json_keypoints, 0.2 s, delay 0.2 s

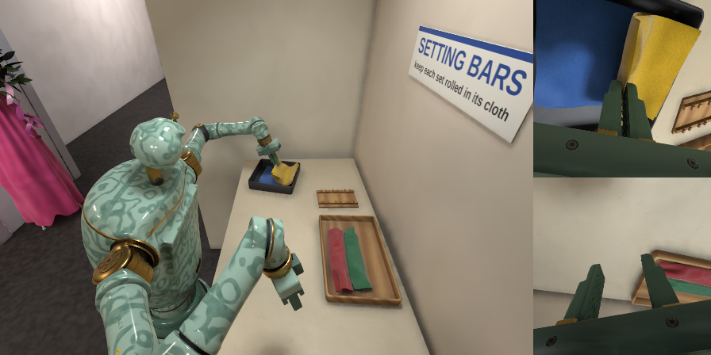R 502 -262 213, 24 5 -97, -40 91 -5, 41. L 445 512 88, 38 -9 -92, 90 -20 39, 4. Base. Camera 494 -607 786, -8 82 -57, 100 5 -5
{"right": {"points": [473.1, -268.2, 328.8, 514.6, -289.9, 214.2, 489.9, -234.3, 210.9]}, "left": {"points": [399.2, 522.9, 198.7, 455.5, 510.0, 92.9, 434.2, 514.7, 83.6]}, "base": [0.0, 0.0, 0.000]}

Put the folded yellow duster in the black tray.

{"right": {"points": [472.9, -268.4, 328.7, 514.6, -290.2, 214.2, 490.0, -234.5, 210.8]}, "left": {"points": [365.7, 530.8, 173.6, 426.7, 517.1, 70.7, 408.2, 521.1, 61.3]}, "base": [-0.1, 0.0, 0.000]}
